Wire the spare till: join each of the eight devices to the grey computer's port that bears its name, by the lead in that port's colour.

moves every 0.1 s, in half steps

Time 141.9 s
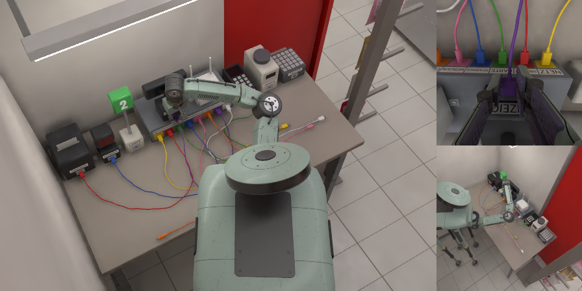C558 R453911543493599514413501451019e542879531

R503500492
R505500490
hold
R503498492
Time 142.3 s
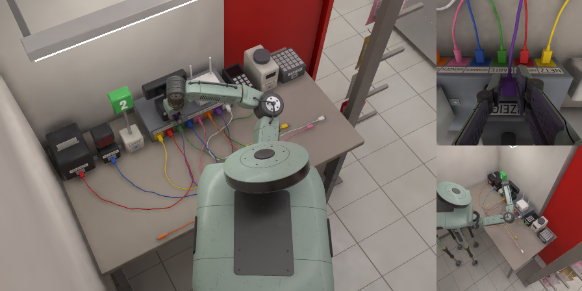C558 R453911543490598517412500452019e544879531

hold
R503498492499500499510
hold
hold
hold
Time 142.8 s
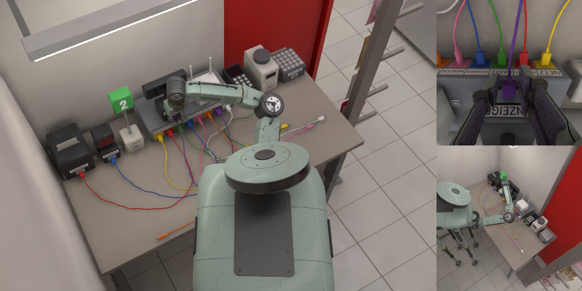C558 R453911542491598517412500452030e545879531

R501498499
R503478492
R509456481500498500500e505476490
R521444458500488500500e516470485
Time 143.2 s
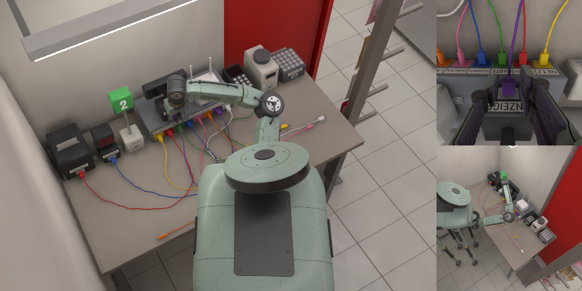C558 R454906540491598517412500452029e545877530

R532444438500478500497
R530462420500470500500
R519482409499464499500
R505506405497460497500
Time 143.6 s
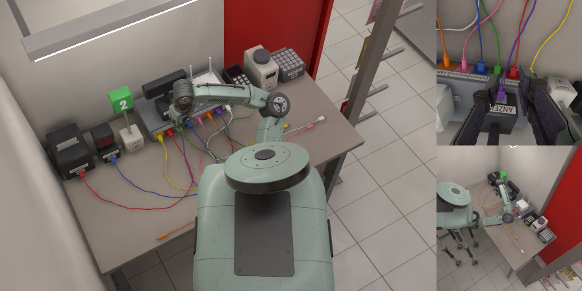C558 R460898525488598515423500436026e549874528

R494520402497458497500e486510508
R485528402497460497500e476508509
R483530402496460498500e466510510
R480532399496458498500
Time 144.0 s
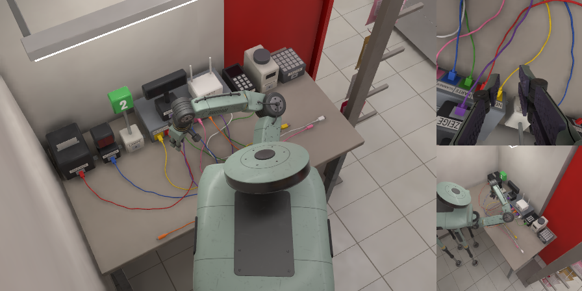C558 R458903505485598510445501417026e544876530

R480532402497460497500
R481530403499460499500
R481532400499460499500
R481530403499460499500
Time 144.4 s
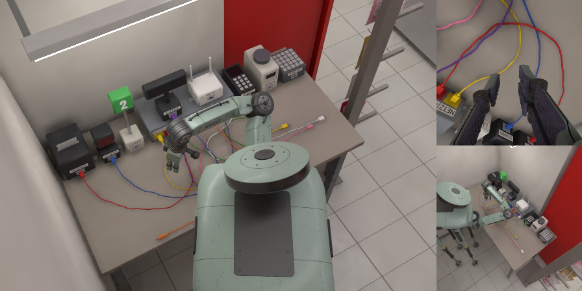C558 R454909484484599505471501404026e532877532

R482530405497460497500
R482530405497460497500e427496494
R483532402499460499500
R483532402499460499500
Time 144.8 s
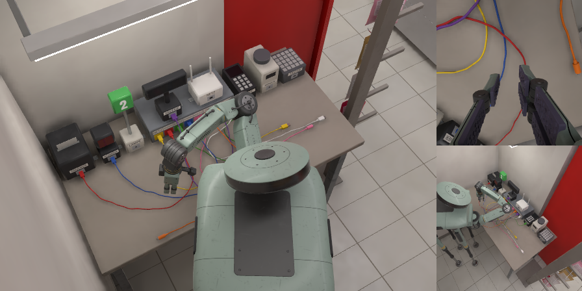C558 R450916464486599501500501400026e516876530

R482530405499462499500
R482530407499462499500
R482530407499462499500
R483530414499464499500
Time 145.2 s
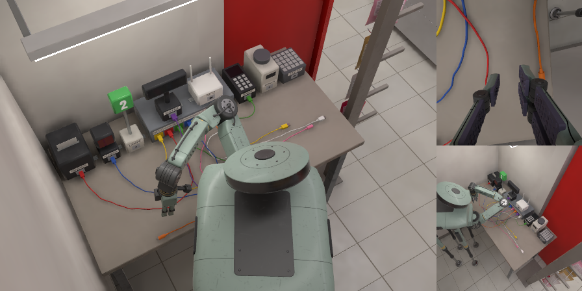C558 R447922445488599497527500404026e497876525

R485530422499468499500e426498462
R487528433500472500500
R489522444500478500500
R494512467499488501500
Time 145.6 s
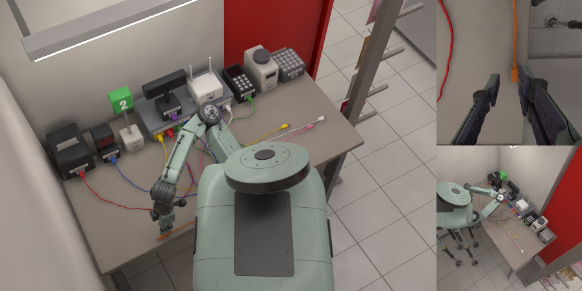C558 R444928430489599495546501411026e484876517

hold
R500500500
hold
R500502500500500500496
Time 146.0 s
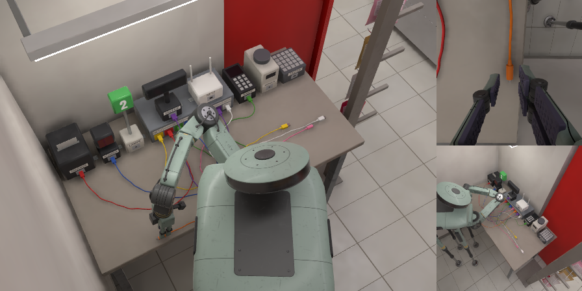C558 R444928429489599494547500412026e482876516

R501514501
R501526501
R501536501
R503540500
